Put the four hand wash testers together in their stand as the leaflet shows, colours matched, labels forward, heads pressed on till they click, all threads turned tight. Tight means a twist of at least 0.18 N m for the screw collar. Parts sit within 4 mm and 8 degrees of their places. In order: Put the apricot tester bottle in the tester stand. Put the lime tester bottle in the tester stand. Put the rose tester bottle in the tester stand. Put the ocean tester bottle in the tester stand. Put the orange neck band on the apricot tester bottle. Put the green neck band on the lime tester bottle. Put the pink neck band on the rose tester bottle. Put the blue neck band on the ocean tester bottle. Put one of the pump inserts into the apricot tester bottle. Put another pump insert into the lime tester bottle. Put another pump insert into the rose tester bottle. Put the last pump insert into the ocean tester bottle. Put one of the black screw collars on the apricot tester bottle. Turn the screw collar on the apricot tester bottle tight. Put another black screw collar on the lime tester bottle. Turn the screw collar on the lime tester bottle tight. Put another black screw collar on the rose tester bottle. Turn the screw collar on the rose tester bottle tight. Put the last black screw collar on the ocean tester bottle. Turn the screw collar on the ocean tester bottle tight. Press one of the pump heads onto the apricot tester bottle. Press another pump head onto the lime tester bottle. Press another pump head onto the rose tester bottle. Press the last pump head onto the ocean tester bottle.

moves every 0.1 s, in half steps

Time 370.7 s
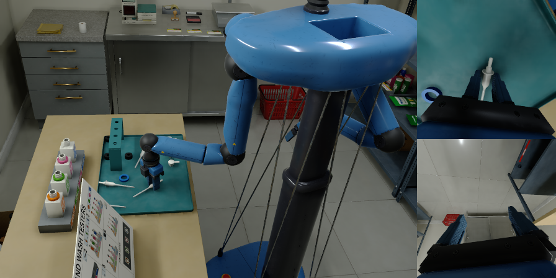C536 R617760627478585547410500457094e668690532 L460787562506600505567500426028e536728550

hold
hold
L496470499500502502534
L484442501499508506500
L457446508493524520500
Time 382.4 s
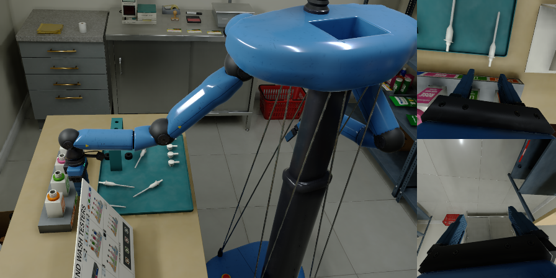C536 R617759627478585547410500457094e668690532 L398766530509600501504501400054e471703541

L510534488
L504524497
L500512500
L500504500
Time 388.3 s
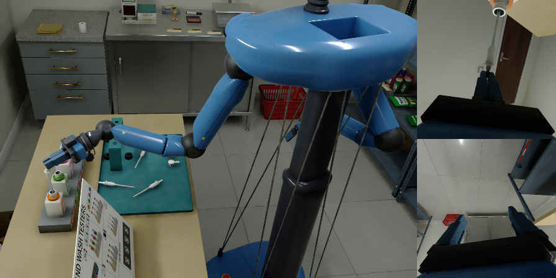C536 R617760627478585547410500457094e668690532 L375724511423526442560500420006e499721548

L500560500
L502554500
L502544500
L500534500
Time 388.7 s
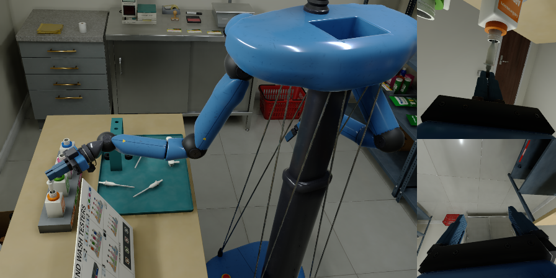C536 R617759627478585547410500457094e668690532 L375735511423526442560500420006e500722548

L500528500
L500526502
L500526502
L500524500
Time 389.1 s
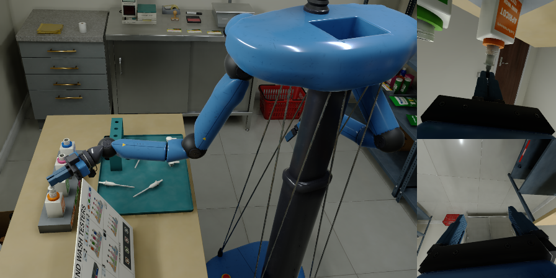C536 R617760627478585547410500457094e668690532 L375742511423526442560500420006e500722548

L500520500
L500514500
L500510500
L500506500
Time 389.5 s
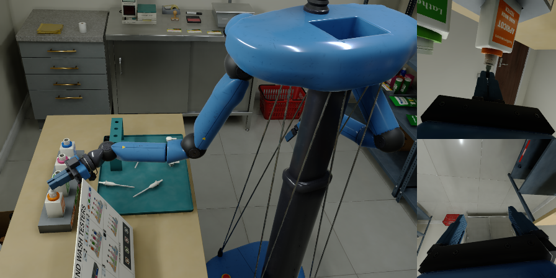C536 R617760627478585547410500457094e668690532 L375746511423526442560500420006e500722548

hold
hold
L502500500500500500514
hold
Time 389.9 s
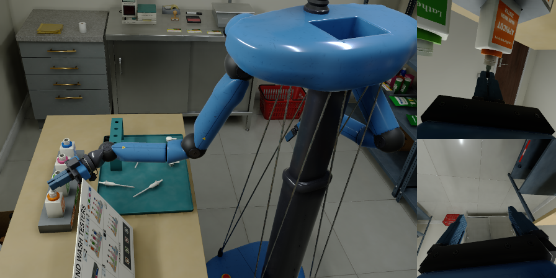C536 R617760627478585547410500457094e668690532 L375746511423526442560500420006e500722548

hold
hold
hold
hold
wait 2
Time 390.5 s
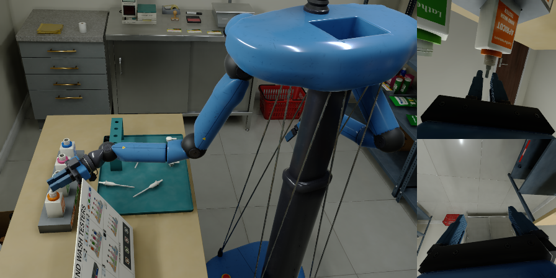C536 R617760627478585547410500457094e668690532 L375746511423526442560500420020e500722548

L498486500500498500508
L498472500
L501470504
L506478511502500500500
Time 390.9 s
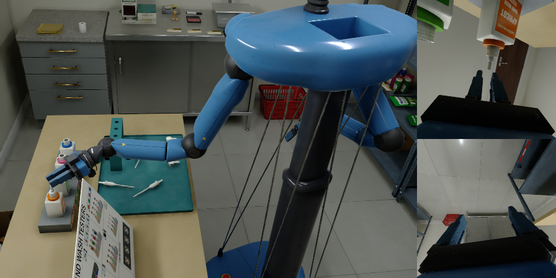C536 R617760627478585547410500457094e668690532 L375741511423526442560500420027e500722549

L510490522504500499500
L514500530506500499500
L518508541508500499500
L524514554510500498500
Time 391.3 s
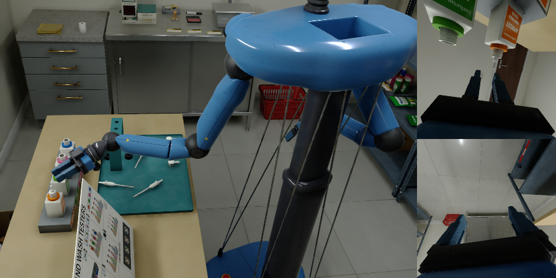C536 R617759627478585547410500457094e668690532 L379742519423530443560504420028e503723550

L538524570511500496500
L550528584515500493500
L562534592517500491500
L571538595517500491500
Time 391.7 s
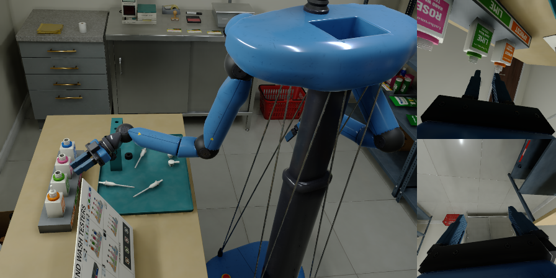C536 R617760627478585547410500457094e668690532 L391749539425541447561509421028e512726554

L578538591516500489500
L583538584516498487500
L588538579516498487500
L595536574514498487500
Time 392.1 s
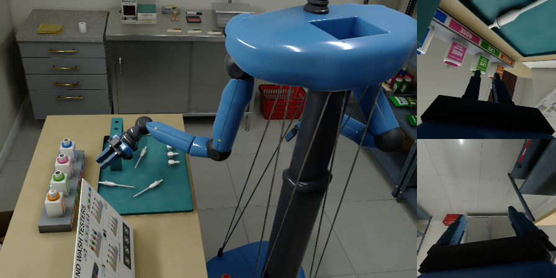C536 R617760627478585547410500457094e668690532 L408756555429552452562513423028e523728554

L602534566512498486500
L607532559511498484500
L611528548509498484500
L616526541509498482500
